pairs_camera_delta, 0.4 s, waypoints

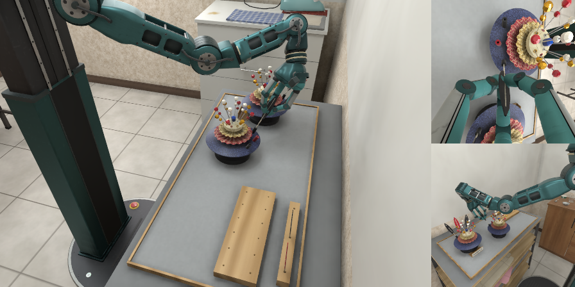R 160 -103 958, -48 78 40, -68 -62 39, 0, tips 0 -8 152, 9 5 152, -6 3 152. Base. Camera 675, -1 -78 -63

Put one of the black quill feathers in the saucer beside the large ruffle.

position x=-2 y=+3 z=+1 grip=+1 thumb thumb_x=+0 thumb_y=+10 thumb_z=-5 index index_x=-14 index_y=-7 index_z=-8 middle middle_x=+13 middle_y=-7 middle_z=-8 | base forward=+0 left=+0 turn_left=+0.0
